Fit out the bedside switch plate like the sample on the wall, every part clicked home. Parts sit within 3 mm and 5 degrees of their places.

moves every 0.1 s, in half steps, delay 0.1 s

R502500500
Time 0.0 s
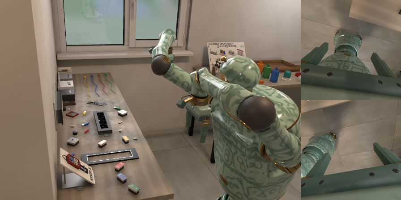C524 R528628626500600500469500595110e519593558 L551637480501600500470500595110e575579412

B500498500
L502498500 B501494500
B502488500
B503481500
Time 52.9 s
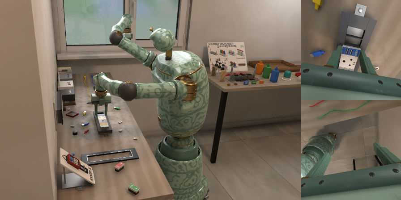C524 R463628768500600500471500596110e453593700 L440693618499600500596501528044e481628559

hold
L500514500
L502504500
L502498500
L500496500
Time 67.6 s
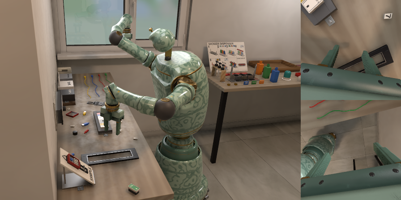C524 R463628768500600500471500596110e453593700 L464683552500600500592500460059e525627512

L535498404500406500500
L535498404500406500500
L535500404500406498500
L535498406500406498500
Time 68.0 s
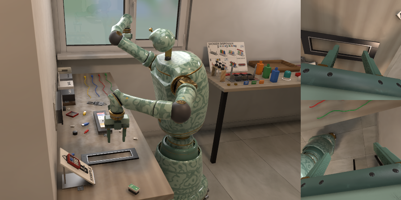C524 R463628768500600500471500596110e453593700 L472683531499600500595501530059e541627507

L535498406500406500500
L535500404500406500500
L535500404500406500500
L535500406500406500500
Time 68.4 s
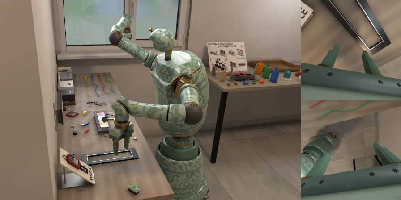C524 R463628768500600500471500596110e453593700 L480683511500600500553500585059e552628506

L535498406500406500500
L535498406500406500500
L533498406500408500500
L534500410500412500500
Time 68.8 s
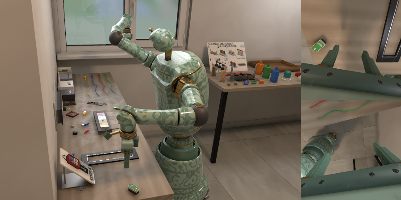C524 R463628768500600500471500596110e453593700 L488683488500600500477500597059e559629506

L530500418500420500500
L525498433500434500500
L517498449498448500500
L512498467498466500500
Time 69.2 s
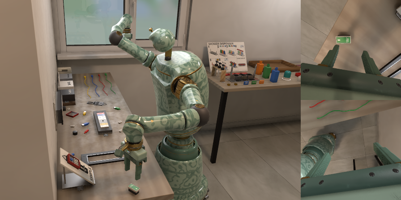C524 R463628768500600500471500596110e453593700 L494683473500600501433499574059e558629506

L507498480498480500500e498494500
L503498490e498492500
L502498498500498500500
L500500502
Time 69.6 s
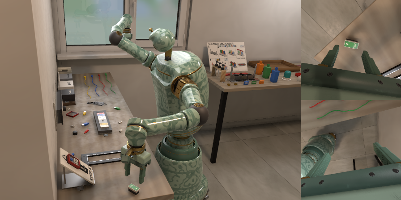C524 R463628768500600500471500596110e453593700 L496683467500600500420500560059e557628506

hold
hold
hold
L500510502
L500522502
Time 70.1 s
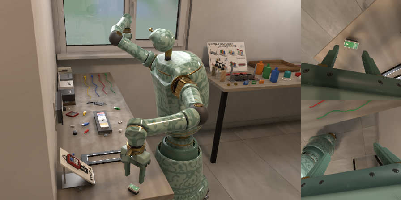C524 R463628768500600500471500596110e453593700 L495683468500600500420500560059e557628506

L502534502
L502540502498502500500
L500536502
L500528500
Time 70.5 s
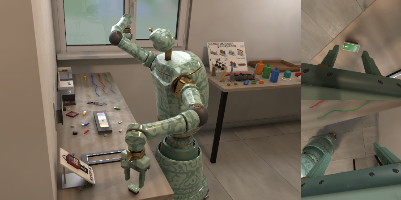C524 R463628768500600500471500596110e453593700 L495690468500600500421500561059e557630506

L500520500
L500512500
hold
hold
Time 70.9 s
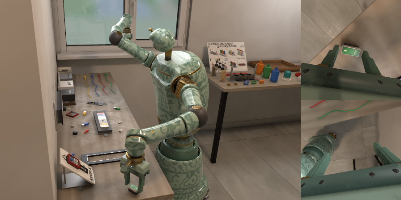C524 R463628768500600500471500596110e453593700 L495695468500600499421500561059e557631506

L502498500500500500477
hold
hold
hold
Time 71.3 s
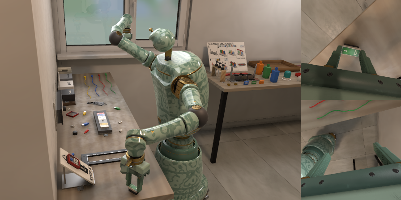C524 R463628768500600500471500596110e453593700 L495695468500600499421500561044e557631506

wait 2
L500484502
L500466504
L497438516500506500500
L490420535500514500500
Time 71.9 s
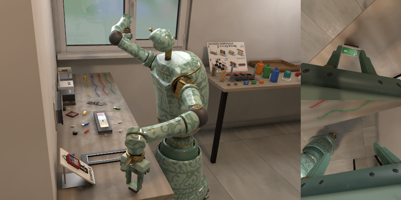C524 R463628768500600500471500596110e453593700 L495692468500600499421500561044e558630506

L475438569500526500500
L463468602502540500500
L458490618502546498500
L458498622502548498500e484490499
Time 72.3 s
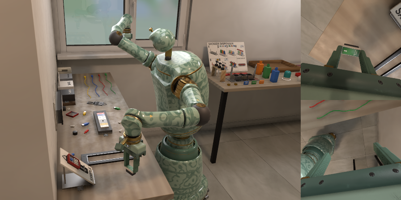C524 R463628768500600500471500596110e453593700 L489679485499600499437500578044e558628506

L458500622500548500500e472484499
L458500622500548500500e462488502
L458500624502548500500e452490502
L458500624502548500500
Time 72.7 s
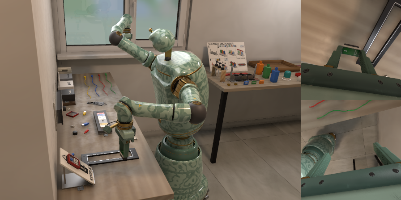C524 R463628768500600500471500596110e453593700 L480679510500600499467501595044e551625506

L456500624502548500500
L456500624502548500500
L458500622502548500500
L458500622500548500500
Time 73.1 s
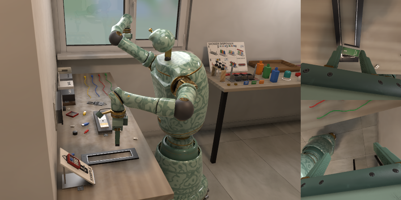C524 R463628768500600500471500596110e453593700 L470679536500600499502501600044e535623509

L458500622500548500500
L458500622500548500500
L458500622502548500500
L458500622502548500500
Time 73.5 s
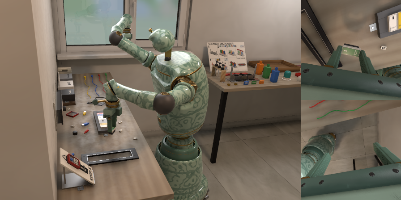C524 R463628768500600500471500596110e453593700 L461680562500600499537501593044e514621518

L458498620500548500500
L458500620500548502500
L456500622502548502500
L456500622502548500500
